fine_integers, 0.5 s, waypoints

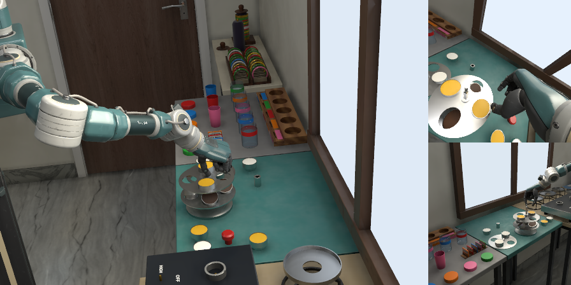R 528 -334 961, 5 23 -97, 98 -18 1, 20, tips 15 22 124, 15 70 125, 7 44 74, -10 41 66, -21 39 59. Base. Camera 125 -1631 1745, 26 85 -46, 94 -34 -9
52822,-33378,96129,-22872,-19180,-2753,2005,1506,2182,12417,1508,7021,12540,688,4354,7377,-988,4059,6592,-2122,3905,5902,0,0,0

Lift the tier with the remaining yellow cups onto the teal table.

51635,-27777,96741,-23753,-17493,-3603,1943,1505,2149,12416,1507,7081,12512,665,4366,7416,-994,4080,6598,-2118,3907,6014,-7,14,3
